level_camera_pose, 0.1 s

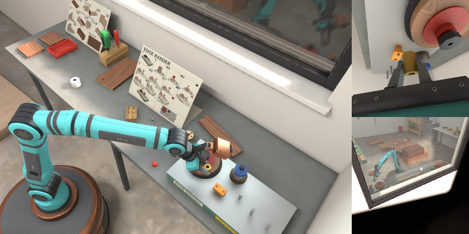R 151 1017 554, 60 80 -7, 12 0 99, 27. Base. Camera 1175, 1 77 63, 100 -2 0
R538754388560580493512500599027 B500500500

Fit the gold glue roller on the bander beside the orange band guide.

R554755379560579489517501599000
